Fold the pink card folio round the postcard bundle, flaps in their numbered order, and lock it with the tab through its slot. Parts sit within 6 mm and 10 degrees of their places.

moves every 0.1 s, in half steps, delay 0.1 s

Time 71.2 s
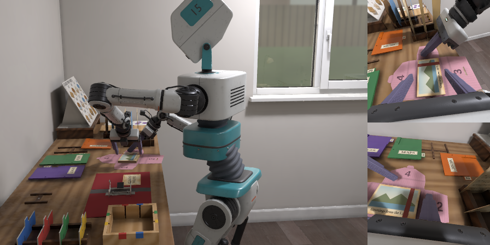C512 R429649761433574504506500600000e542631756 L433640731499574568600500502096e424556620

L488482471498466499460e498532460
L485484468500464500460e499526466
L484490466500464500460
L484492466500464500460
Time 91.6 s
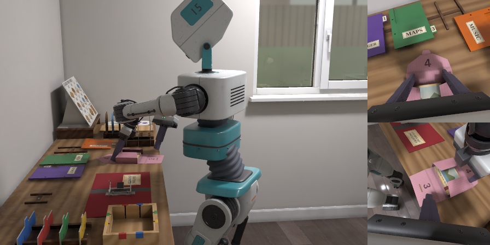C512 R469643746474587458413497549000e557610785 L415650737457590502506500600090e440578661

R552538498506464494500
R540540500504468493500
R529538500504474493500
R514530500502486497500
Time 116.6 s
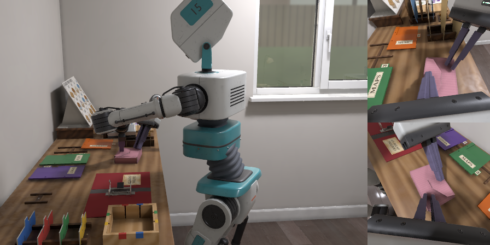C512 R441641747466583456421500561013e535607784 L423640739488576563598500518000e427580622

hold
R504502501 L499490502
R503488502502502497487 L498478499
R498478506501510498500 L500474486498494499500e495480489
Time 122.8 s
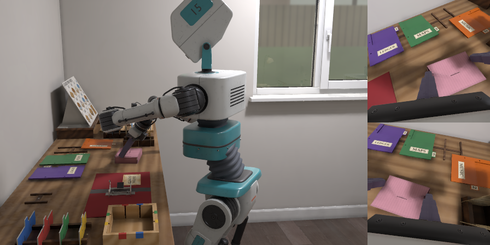C512 R428642759447585493487500599000e532611779 L426642716446582516527500596000e430582637

R501506503 L501506496
R499500502 L501500498
R501492503 L501494498
R501482506 L501482496
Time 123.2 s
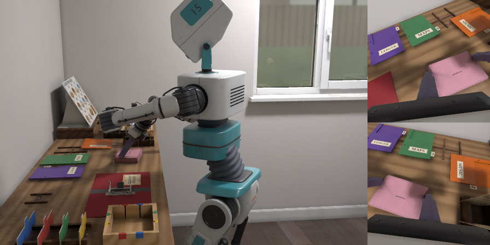C512 R428642759448585493487500599000e532611779 L426642715446583515527500596000e429582637

R499474509 L498474492
R500482507 L500484493
L499496497
hold
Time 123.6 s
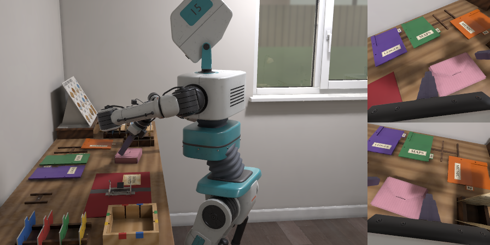C512 R428638760448585493487500599000e531610780 L426638714446583516528500596000e429580636

hold
R500508493 L499508504
R498516489500498500500 L501516510
R498518492 L500516507
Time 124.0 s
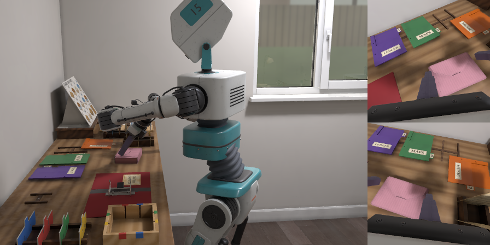C512 R428640759448585493486500599000e531610780 L426640715446583515528500596000e429581637

R499516497 L499514504
R500512500 L502512501
R500510500 L502510501
R499506497 L501508503
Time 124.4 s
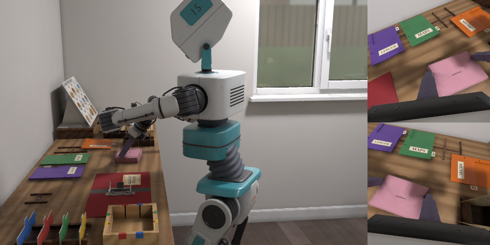C512 R428642759447585493486500599000e532611779 L426642715446583515527500596000e430582637

R500506493500500500500 L500506507
L501506506
hold
R500500500 L500500500
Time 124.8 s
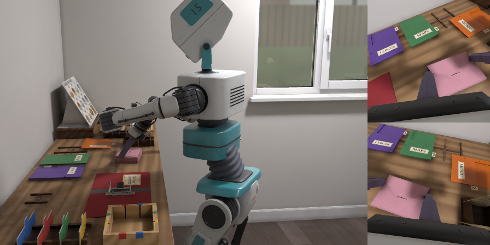C512 R428642758447584493486500599000e532611779 L426642716446582516527500596000e430582638

R500494500 L500494500
L500494500
hold
hold
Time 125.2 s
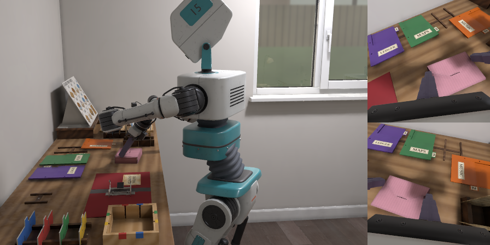C512 R428641758447585493486500599000e531611779 L426641716446583515528500596000e430582638

hold
R500488500 L500488500
R501474498 L501474498
R506460499 L505460496
R513450502 L509450494
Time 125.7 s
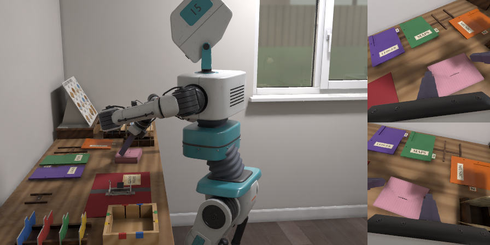C512 R428638758447585493486500599000e530609780 L426637716446583515528500596000e429580638

R522440503 L518442488e491450503
R532438502500500500540 L527438482500500500540e486422500
R539438499500500500540 L532438478500500500540e491414503
R545440501501500498540 L535442476498500499540e493420503
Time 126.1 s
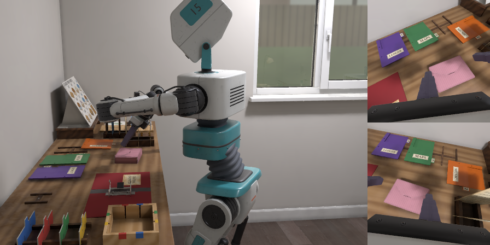C512 R433624758447584493486500599000e531605784 L431624713446583516528500596000e427565638

R545444501500500500540e508484513 L535444476498500499540e501420503
R542452502500500500540 L533452476498500499540e504424501
R526474501498500499540 L520472484498500499540e506452502
R506490502498500499540 L508492496498500499538
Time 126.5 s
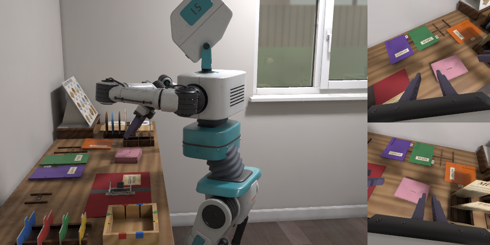C512 R443613758447584493486499599041e533602787 L438613708446583516528500596073e428550638

R499502502499500497540
R498502499501500498531
L500500500
R500500500
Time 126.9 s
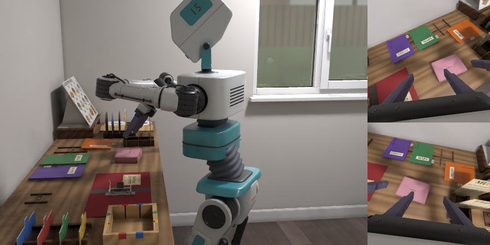C512 R443613758447585493486500599100e532602787 L438613708446583515528500596100e428550639

hold
hold
hold
hold
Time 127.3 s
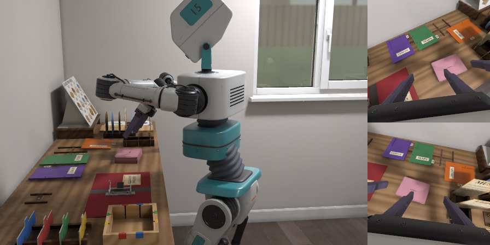C512 R443613758447585493486500599100e532602787 L438613708446583515528500596100e428550639

hold
hold
hold
hold
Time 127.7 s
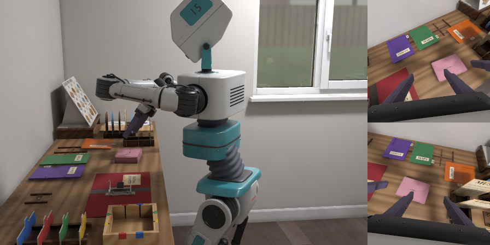C512 R443613759447585493486500599100e532602787 L438613708446583515528500596100e428550639

done
